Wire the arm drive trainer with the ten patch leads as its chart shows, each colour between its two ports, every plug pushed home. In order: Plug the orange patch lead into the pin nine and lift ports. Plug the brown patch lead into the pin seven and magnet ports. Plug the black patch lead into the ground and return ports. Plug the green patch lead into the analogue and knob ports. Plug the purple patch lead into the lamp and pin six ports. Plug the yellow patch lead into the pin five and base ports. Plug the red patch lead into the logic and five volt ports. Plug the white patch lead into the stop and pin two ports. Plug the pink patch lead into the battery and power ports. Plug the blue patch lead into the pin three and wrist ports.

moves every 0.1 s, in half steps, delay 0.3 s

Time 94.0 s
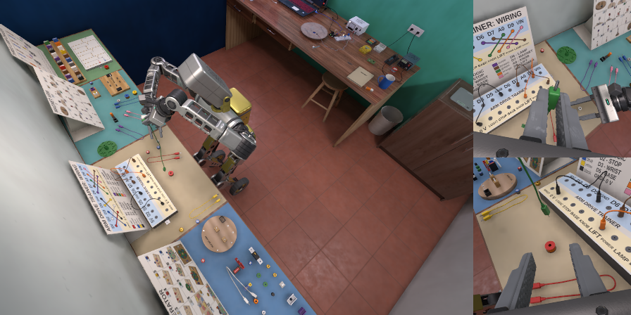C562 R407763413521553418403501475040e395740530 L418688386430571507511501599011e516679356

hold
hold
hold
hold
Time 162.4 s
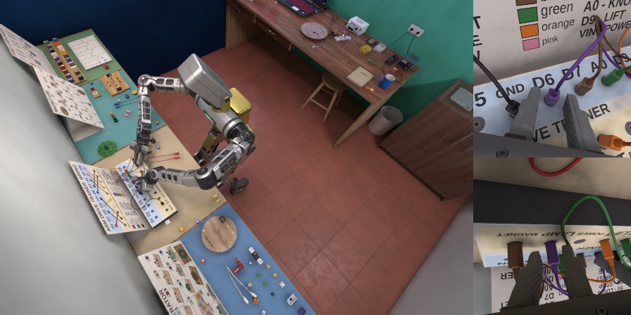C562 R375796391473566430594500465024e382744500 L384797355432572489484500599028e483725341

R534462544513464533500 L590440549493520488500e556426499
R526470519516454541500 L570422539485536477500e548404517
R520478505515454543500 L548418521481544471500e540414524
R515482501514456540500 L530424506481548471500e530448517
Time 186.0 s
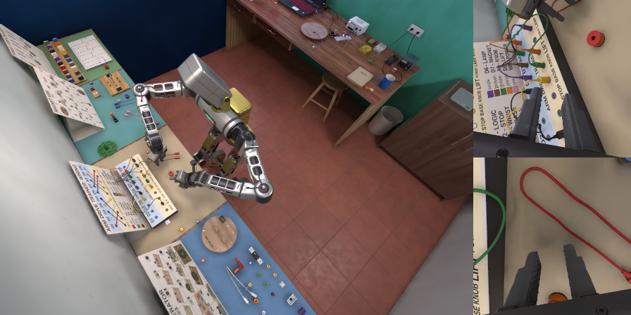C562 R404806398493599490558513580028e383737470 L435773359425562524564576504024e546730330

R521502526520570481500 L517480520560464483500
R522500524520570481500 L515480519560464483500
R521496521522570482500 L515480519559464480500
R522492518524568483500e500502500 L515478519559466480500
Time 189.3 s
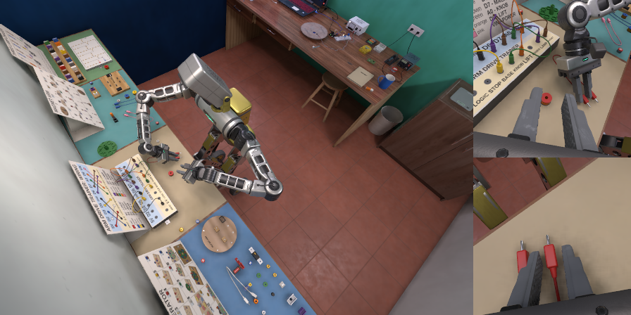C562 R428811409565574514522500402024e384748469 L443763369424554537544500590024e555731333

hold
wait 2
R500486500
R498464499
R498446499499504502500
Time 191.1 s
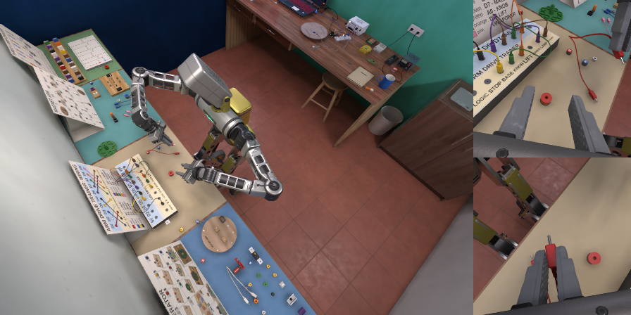C562 R426758406549585481490484402011e384718487 L443763369424554537544499590040e555731333

R494382486481532515500e528438520
R496384476480534514500e532436511
R498390463480534514500e534438499
R499400453479532512500e534442485
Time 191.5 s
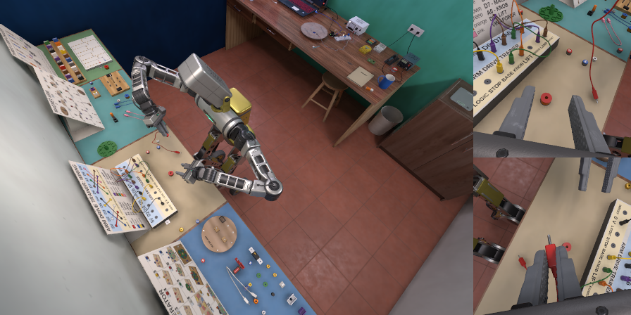C562 R425733404533586461471470409011e388706492 L443763369424554537544499590040e555731333

R501408443479530512500
R501420447479528510500
R500434464484524510500
R499446470486518506500
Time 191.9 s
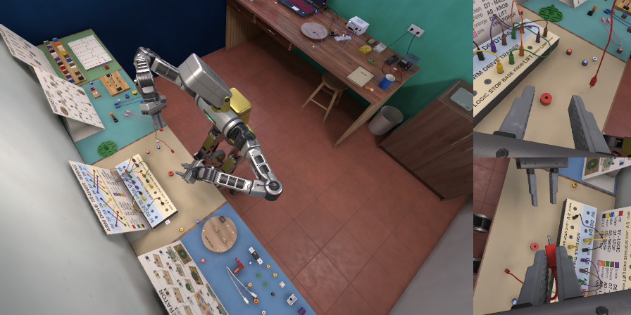C562 R425711395514581443454454424011e396693490 L443763369424554537544500590040e555731333

R500454464487516505500
R501464456488516505500
R503474457490514506500
R502484468492510503500
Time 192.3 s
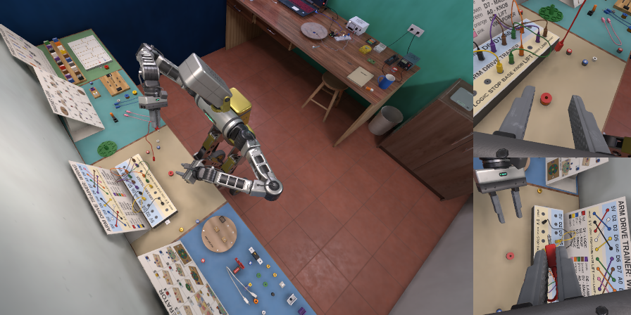C562 R425699387500575433446444437011e401686486 L443763369424554537544500590040e555731333

R502494483
hold
R500500500499500502500
hold
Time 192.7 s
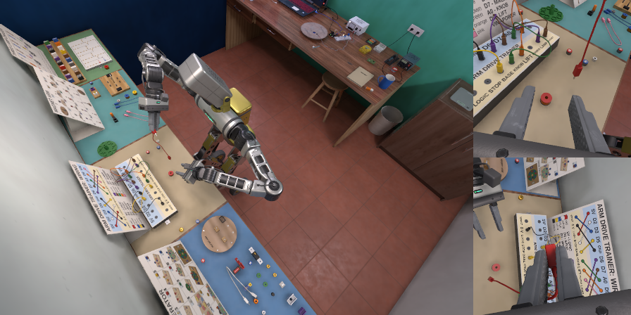C562 R425695380493571430443439444011e405683481 L443763369424554537544500590040e555731333

hold
hold
hold
hold
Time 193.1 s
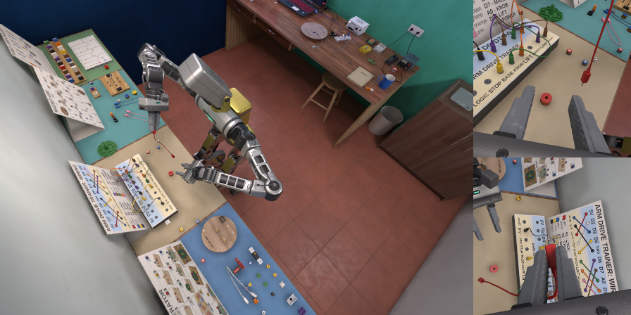C562 R425695380493570429444439445011e405683481 L443763369424554537544500590040e555731333

hold
hold
hold
hold
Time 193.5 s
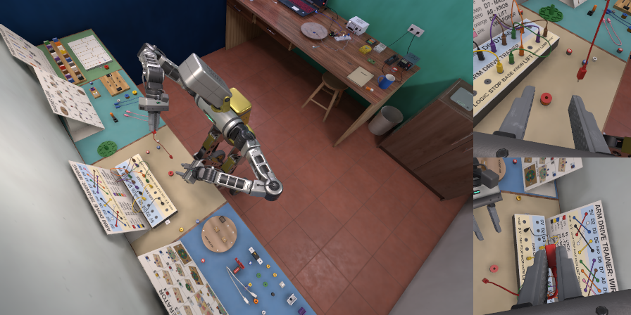C562 R425695380493571429444439444011e405683481 L443763369424554537544500590040e555731333

hold
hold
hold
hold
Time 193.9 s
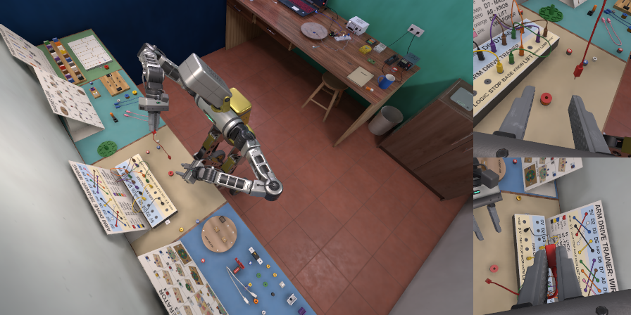C562 R425695380493571429444439444011e405683481 L443763369424554537544500590040e555731333

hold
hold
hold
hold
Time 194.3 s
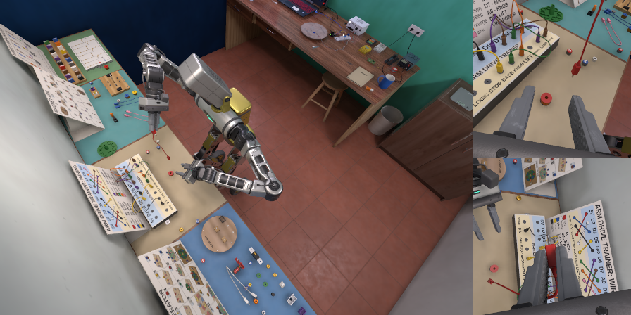C562 R425695380493571429444439444011e405683481 L443763369424554537544500590040e555731333

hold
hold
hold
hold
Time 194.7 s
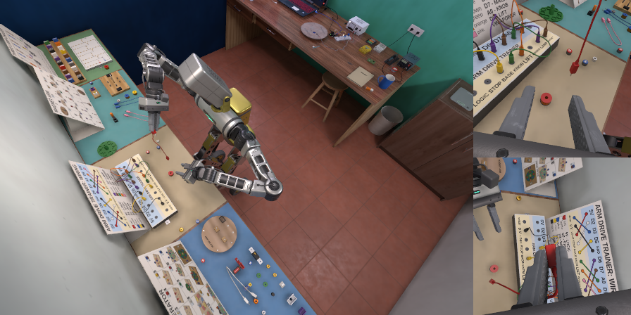C562 R425695380493571429444439444011e405683481 L443763369424554537544500590040e555731333

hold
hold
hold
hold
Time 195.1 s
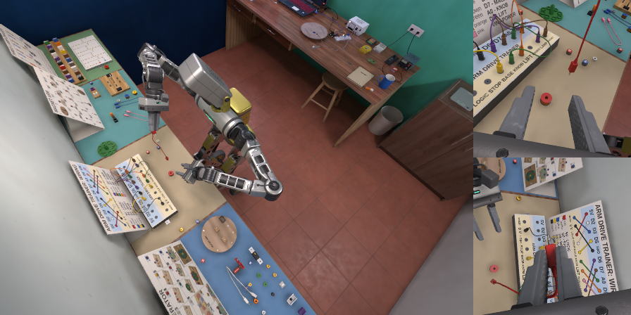C562 R425695380493571429444439444011e405683481 L443763369424554537544500590040e555731333

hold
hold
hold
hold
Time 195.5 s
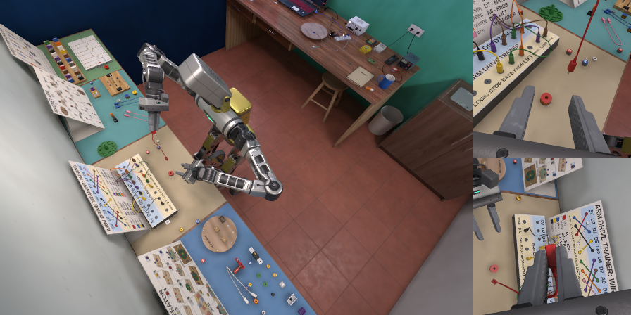C562 R425695380493571429444439444011e405683481 L443763369424554537544500590040e555731333

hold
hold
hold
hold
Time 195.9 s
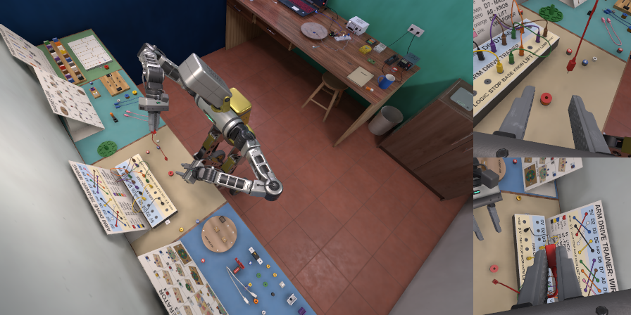C562 R425695380493571429444439444011e405683481 L443763369424554537544500590040e555731333

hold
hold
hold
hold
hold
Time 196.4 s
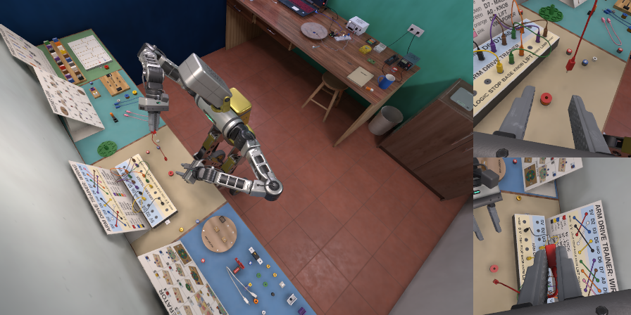C562 R425695380493571429444439444011e405683481 L443763369424554537544500590040e555731333

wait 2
L494486526492500476500
L487478549482498455500e409418482
Re505496504 L474498558477488455500e380396490
R499500502 L463532553478478467500
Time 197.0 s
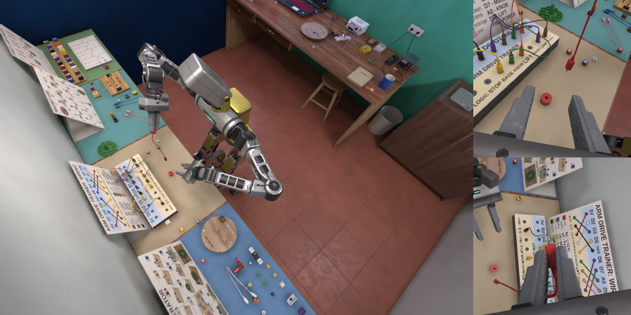C562 R426695380493571430444439444011e405683481 L443762370428559537544498590040e552729332

L455560547485474486500
L453576541491472500500
L455582542499472511500
L455576542505476516500
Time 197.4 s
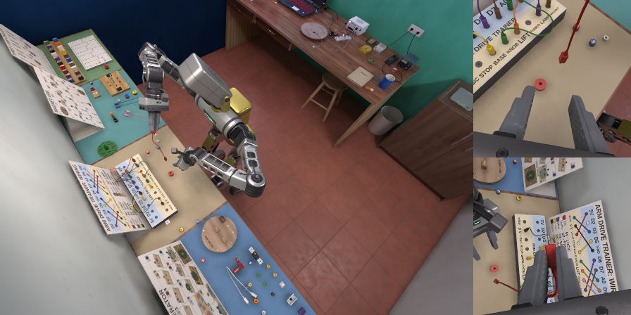C562 R425695380493571430444439444011e405683482 L435767382441579517532503595040e526710332

L457548533507484512500
L459516516
L463500507
L467500504
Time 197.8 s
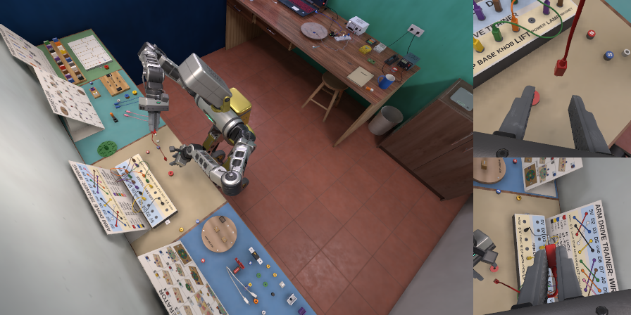C562 R425695380493571430444439444011e405683482 L427781389434574509517504598040e509714332

L471502504
L479500503
L488498501
hold
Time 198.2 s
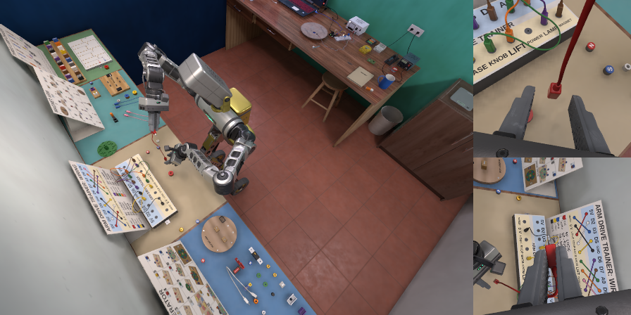C562 R425695380493571429444439444011e405683482 L419782391433574508515503599040e500717334

L500500500
hold
L500500500500500500460
hold
hold
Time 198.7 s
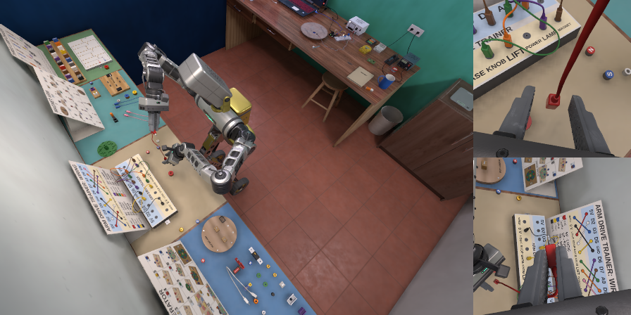C562 R425695380493571429444439444011e405683482 L417781391433574508515503599040e498717335

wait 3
L499500493e504494500
L498496450500494500500e535492488
L494490403502488501500e561494481
L493488378502486501500e570496481
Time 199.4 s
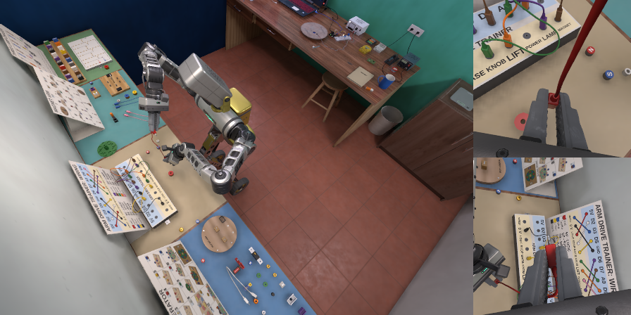C562 R425695380493571429444439444011e405683482 L417781391433574508515503599011e498717335

R496508498501496503500 L492488376502486501500e563496486
R478546496503482521500 L491488378502486501500e554496491
R458588490505468540500 L491488378500486500500
R448612488508460548500 L491488378499486502500
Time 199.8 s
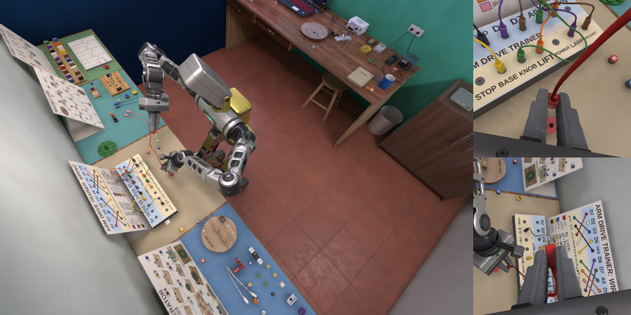C562 R425695380493571429444439444011e405683482 L416780371432573503507502600011e511716331

R446614487507458550500e460546505 L493488378502484501500
R448612488507458550500e467542504 L493488378502484501500
R447612490508458551500e469542500 L492492380500486500500
R448614488510458552500e471544495 L494512386500488500500
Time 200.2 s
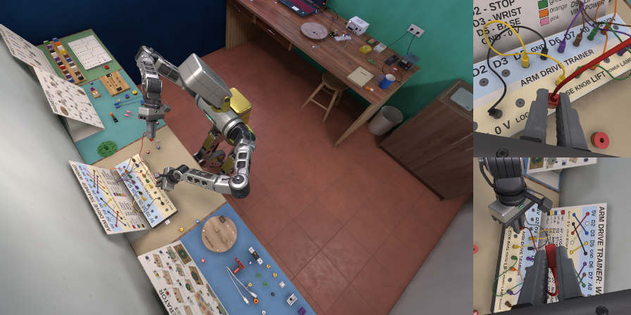C562 R417714378489571430478430432011e397692483 L414777345431573497497501600011e519717330

R451612482510458552500e475542488 L494538399499488502500
R467606468510458552500e485534468 L496574436499492502500
R484598452512456553500e495526442 L498594472
R508586430514456554500e509516413 L499570493
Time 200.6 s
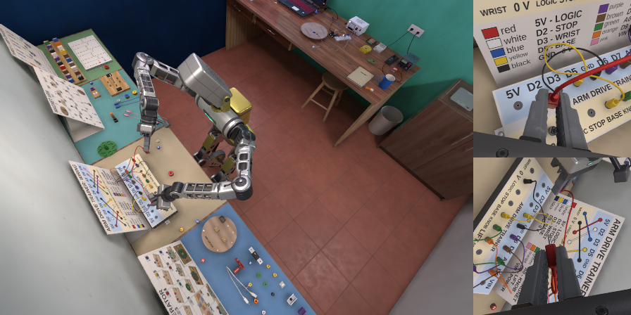C562 R406738375484570430526435429011e391701482 L412778320432573491487500599011e519721328

R527574413514458554500e524512392 L500528500
R538568405513460551500e538512383
R540568406512462548500e545520386
R534578417510466543500e546530398
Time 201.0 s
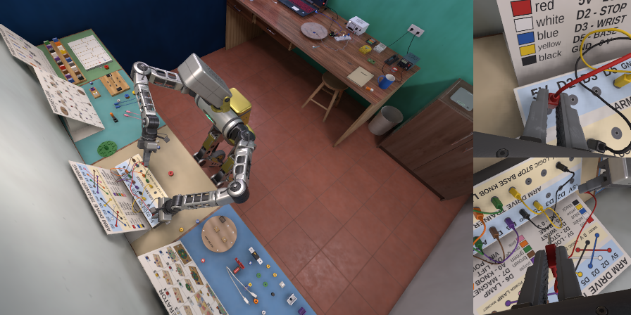C562 R403756366481570431564456437011e391705471 L412792314432572489485500599011e517727328

R529592432509472536500
R518606458505482522500
R510608480502492510500
R503570495
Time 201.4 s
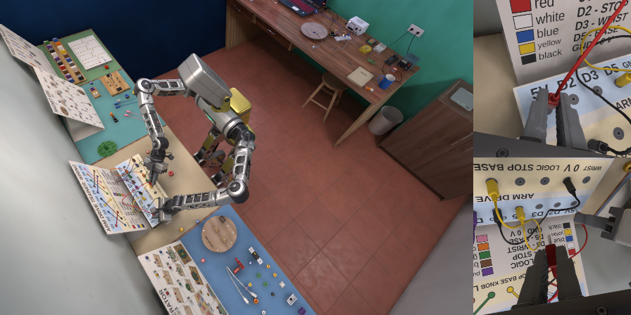C562 R411772347475568431590489457011e399709448 L412793314432572489485501599011e516727328

R500526500
hold
hold
hold
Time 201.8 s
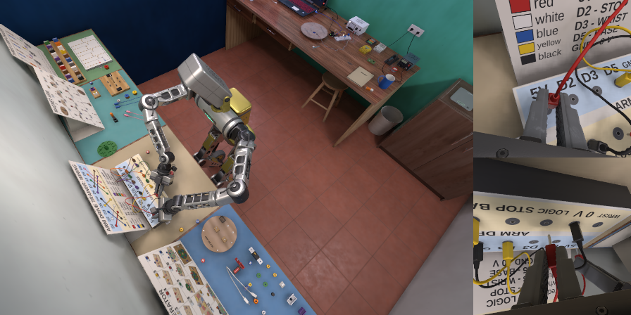C562 R413792341474568431594500465011e402722438 L412793314432572489485501599011e516727328

R499504497e504498495 L503506499502498501500
R497512496500502500500e505504494 L505514498
R499516497e503510495 L503516499
R500516500e499512497 L500514500
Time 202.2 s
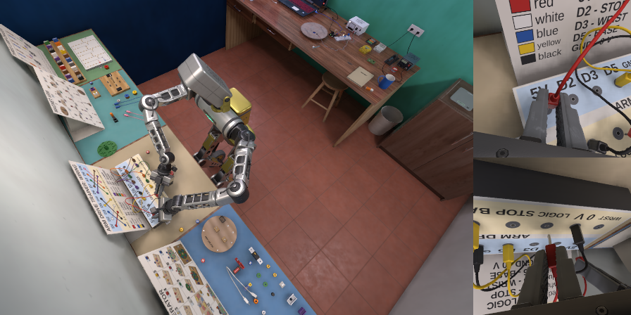C562 R413792341474568431594500465011e402722438 L412793315432572489485500599011e516727328

R498510499e499510497 L498510499
R499508497e501506498 L498510499
R500508500e501504498 L502508501
R503510504e500502500 L504508500
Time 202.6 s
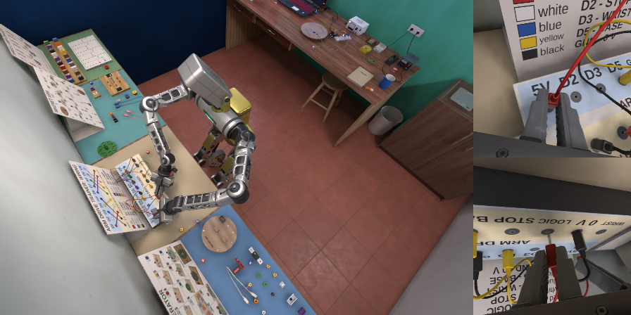C562 R413795341474568431593500464011e402724437 L412796314431572489484500599011e516728328

R501514503 L503512499
R501514498 L500514500
L500512500
hold
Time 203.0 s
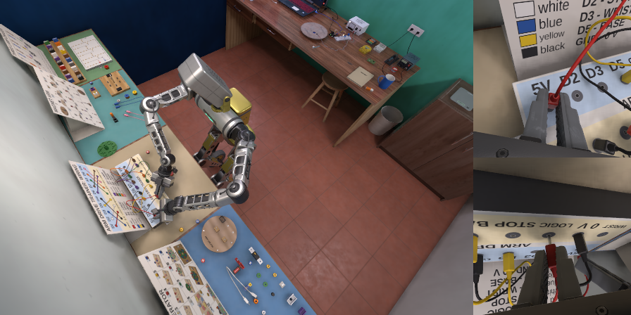C562 R413796341473567431593500464011e402725437 L412797314431571489484500599011e516729327

hold
L499514497499500502500
R500506500 L499520497499500506500
L496524498498500508500e506528496
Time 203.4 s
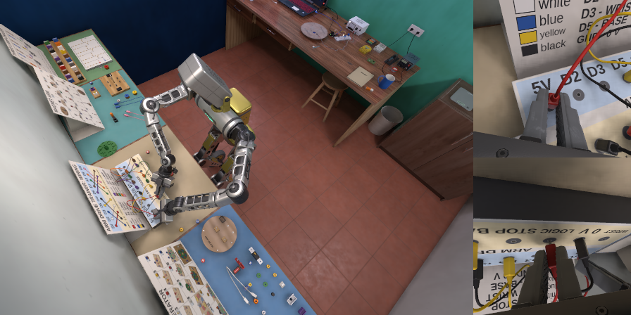C562 R413797341473567431593500464011e402725436 L412798314431572489484500599011e516729328

L495526502499500506500
R502512496499500497500 L495528497501500498500
R502518496498500499500 L495530496504500493500
R498522495496498500500 L495530497503500488500
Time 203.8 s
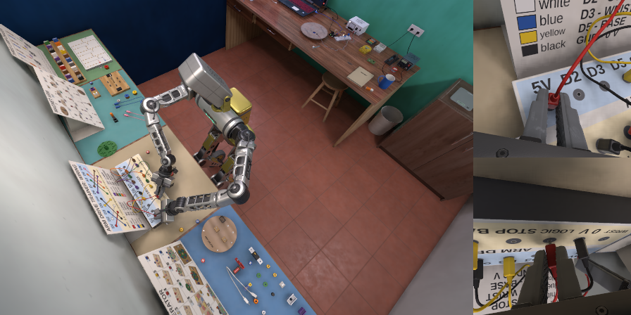C562 R413797341473567431593500464011e402726436 L413798314427568488484500599011e518732327

R495526496496498500500 L495526502503500488500
R498526495501500498500 L499510502502500496500
R499520493505500498500 L502500501500500500500
R498520495511500496500
